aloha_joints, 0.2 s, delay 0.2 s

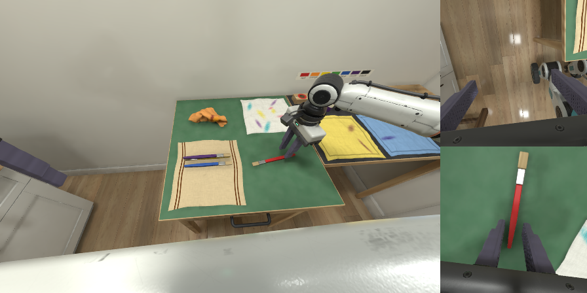R joints 72 60 -81 108 80 -86 -51, 431 -287 857, 0 0 -100, 99 16 0, 30. L joints 18 113 -2 130 118 -89 35, 289 368 1054, 0 0 -100, 0 -100 0, 128. Torso joints 364. Base. Head -6 54. Camera 143 -7 1323, 58 -6 -81, -10 -100 0
[0.311, 1.971, -0.029, 2.261, 2.053, -1.546, 0.616, 1.00, 1.262, 1.040, -1.421, 1.888, 1.389, -1.505, -0.886, 0.23, 0.364, 0.000, 0.000, 0.000, -0.098, 0.949]

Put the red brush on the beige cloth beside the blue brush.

[0.310, 1.971, -0.028, 2.261, 2.054, -1.546, 0.616, 1.00, 1.227, 1.030, -1.436, 1.876, 1.356, -1.468, -0.883, 0.23, 0.364, 0.000, 0.000, 0.000, -0.101, 0.949]
